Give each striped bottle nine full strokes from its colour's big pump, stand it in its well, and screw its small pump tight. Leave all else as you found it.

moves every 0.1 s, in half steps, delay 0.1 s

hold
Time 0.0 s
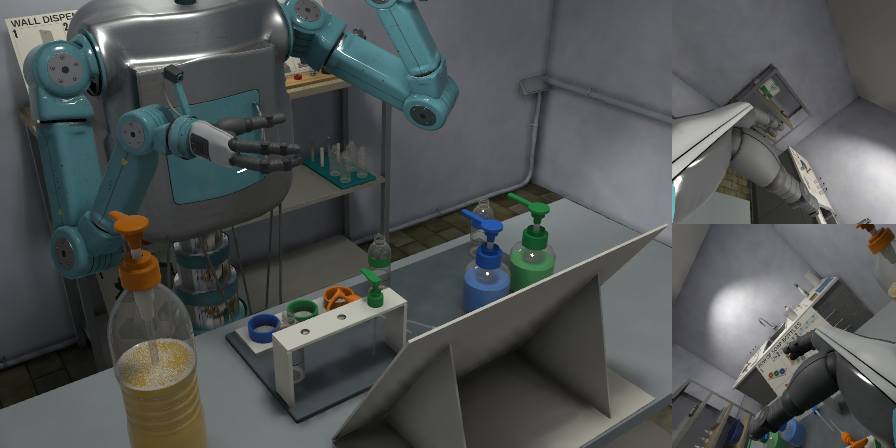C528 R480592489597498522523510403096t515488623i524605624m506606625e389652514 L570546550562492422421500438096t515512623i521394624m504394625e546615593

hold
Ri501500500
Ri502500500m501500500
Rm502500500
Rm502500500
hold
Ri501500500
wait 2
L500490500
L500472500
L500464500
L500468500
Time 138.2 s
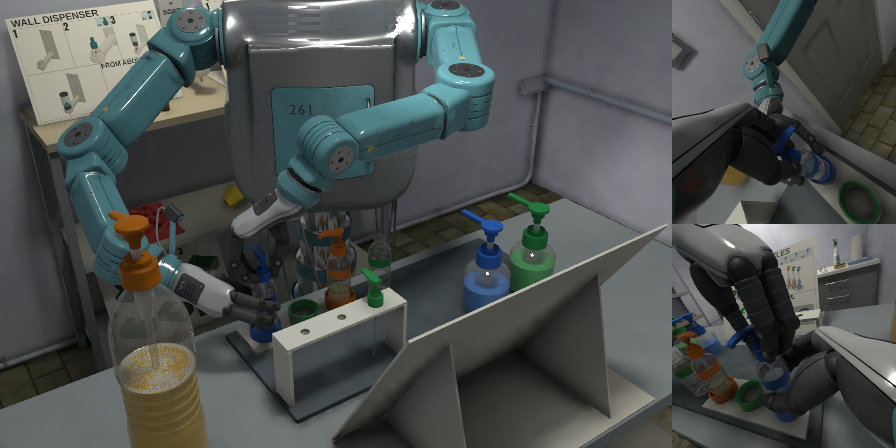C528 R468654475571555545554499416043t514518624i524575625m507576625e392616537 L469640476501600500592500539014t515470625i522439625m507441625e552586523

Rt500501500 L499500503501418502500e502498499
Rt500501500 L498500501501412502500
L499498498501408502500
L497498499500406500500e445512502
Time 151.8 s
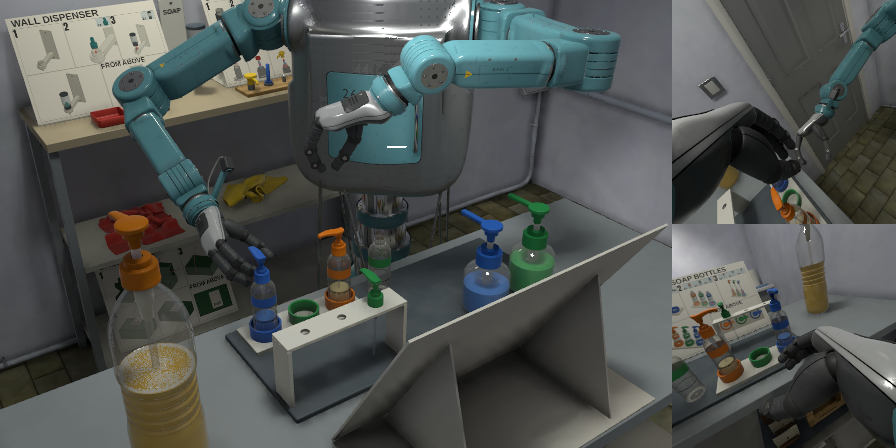C528 R466658510582554482480499402058t515511625i524583625m506584626e398614604 L495612511474595518594520528010t515467624i524439625m506444625e600577529

R524494504500516500500e521550525 L524494504506488504500t500495500i500505500m500505500
R534494506500522500500 L534492506510482506500t500495500i500505500
R549492509500530500500 L547488510512476512500t500495500i500505500
R556490510500536500500 L560488513515472513500t500495500i500505500
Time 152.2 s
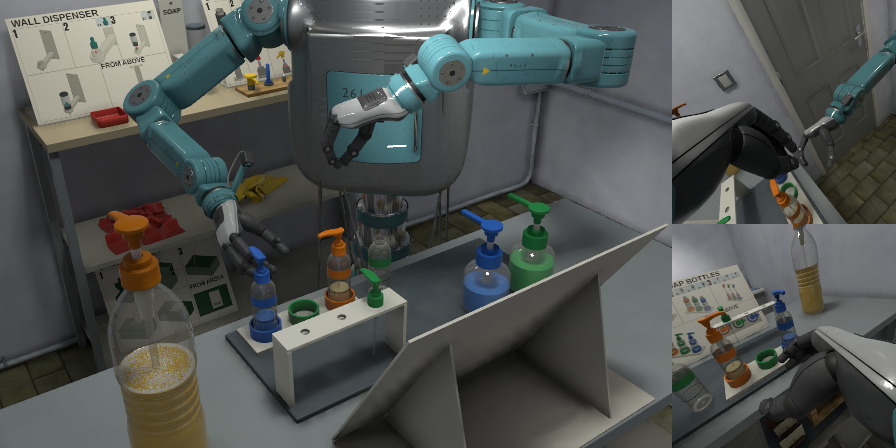C528 R473657511579554472467500406058t515511625i524583625m506584626e406630610 L501610513467592521589522541000t515461625i524445625m506450625e610576533

R556488510498538501500 L564488513515470513500t500496499i500502499m500502499
R559488511498538501500 L567490510515470513500t501486495i498507498m500506497
R561488510500538500500e613572512 L574494506517470512500t502478490i497510495m499510494
R563490511500538500500e616560506 L585502501517470512500t501487495i499506498m499506497
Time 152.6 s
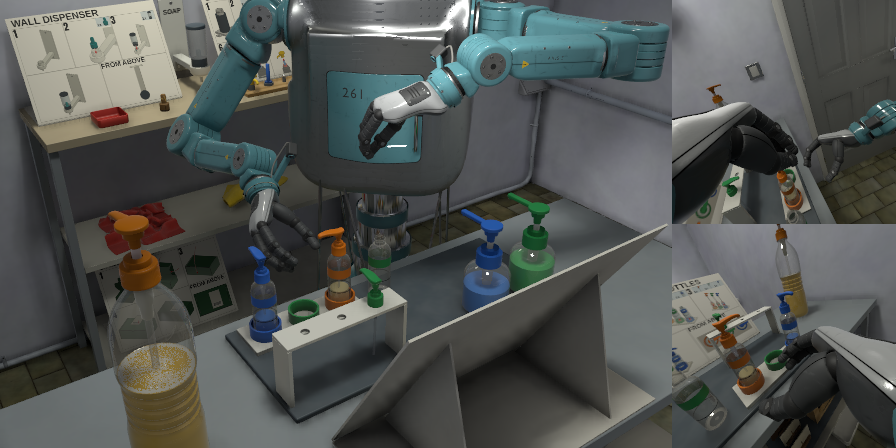C528 R485654513569554451442499418058t515511625i524583625m506584626e428648615 L515607515454586521575525562000t516457624i523449625m506450625e627577543

R563490511500536500500 L591506496517470512500t500497499i500502499m500502499
R566490512500536500500e614532496 L595508494515470513500t500499500i500501500m501500500
R566488512500536500500e594516479 L598508495515470513500t500499500i499500500
R563488511500534500500e591508476 L598510495517470512500i500501500
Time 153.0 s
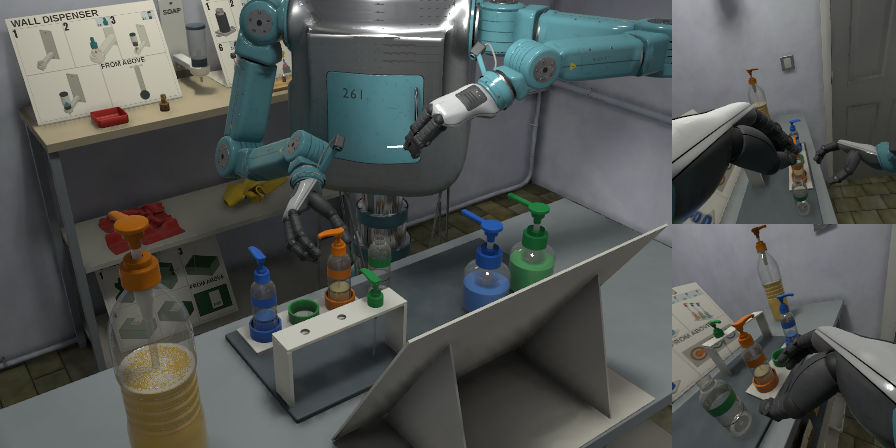C528 R497652515553553434422500437058t515511625i524583625m506584626e451655614 L535608514441578519556523580000t515457624i524448625m506450625e643580560

R560490509500534500500e604504489 L595510494517470512500t500498499
R553492508500528500500e592498493 L596508496514470511500
R542492508501522502500e560492482 L598508497514470511500
R524494504501514502500e530494479 L598508495517470512500i499501499
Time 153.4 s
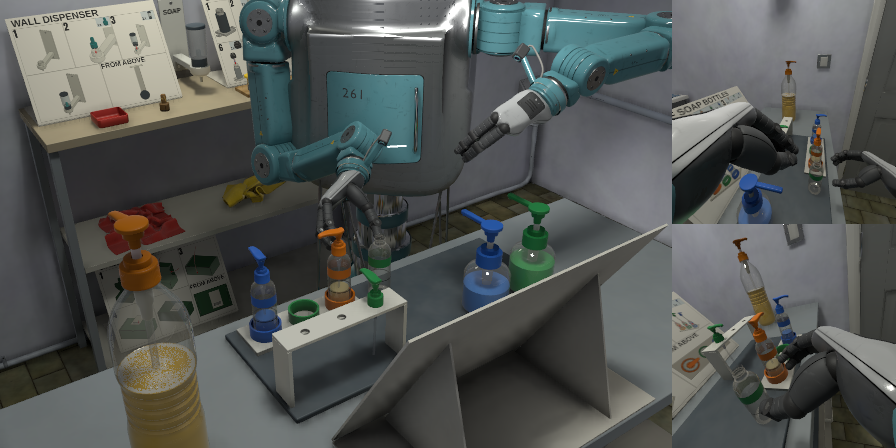C528 R509649517537553424410500457058t515511625i524583625m506584626e469655611 L556609513430571513534517593000t516458624i524448626m506450625e652581580

R509498500500506500500e510498488 L594508492517470512500
L589508495514472511500i499501499
L583508497512474512500
L574508497512476510500
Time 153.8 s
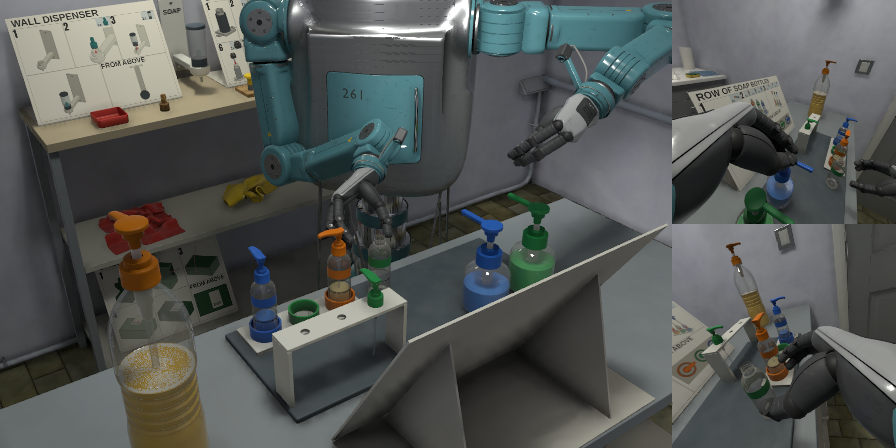C528 R510649517533553422408500461058t515511625i524583625m506584626e470655610 L575611512422563504512508599000t516458624i524448625m506450625e655582596

L563506496511480508500e502508541
L549504496509484505500
L538502497506488504500
L524502499504492503500
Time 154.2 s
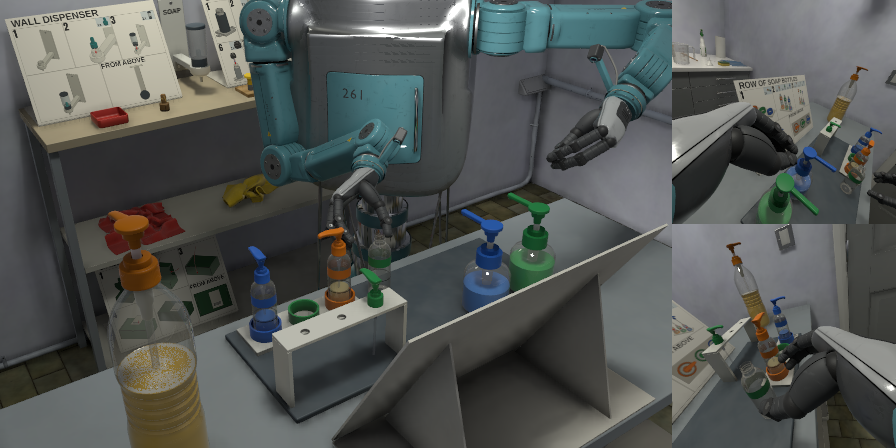C528 R510649517533553422408500461058t515511625i524583625m506584626e470655610 L588612511419558497497501600000t516458624i523448625m506450625e655583603

L511502499
hold
hold
R508510485e495494480
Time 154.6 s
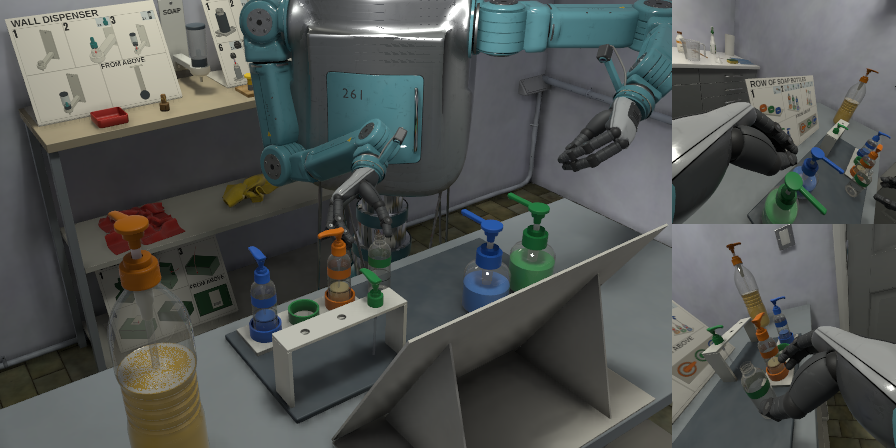C528 R510649517533553422408500461058t515511625i524583625m506584626e470655610 L590612510418557496495500600000t516458624i523448625m506450625e655583604

R515520471e491490462
R516526465e487486455
R513524467t500503500i500497500m500497500e488486457
R512518474t500505500i500495500m500495500e492488466
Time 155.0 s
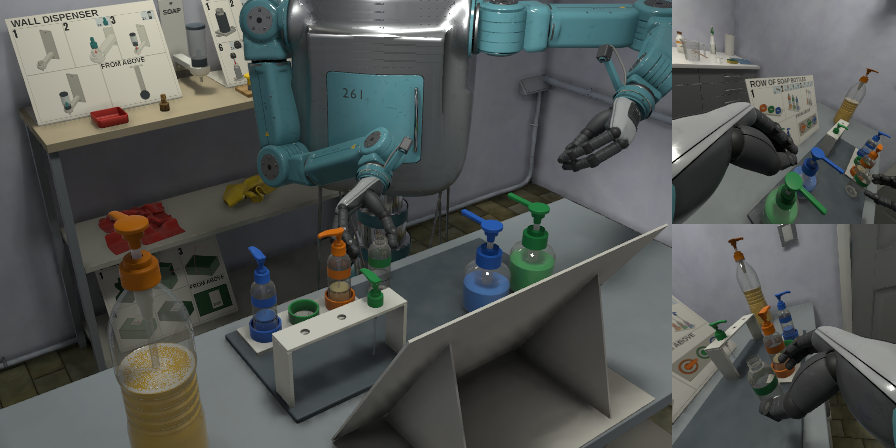C528 R513653511533553422408500461058t515511625i524583625m506584626e468652601 L590612510418558496495500600000t516458624i523448625m506450625e655582604

R509512482i500495500m500495500e495492476
R505506488t500504500i500495500m500495500e495492480 Lt500497499m500502499
R503504492t500504500i500495500m500494500e492494484
Rt500504500i500495500m500494500e491494486
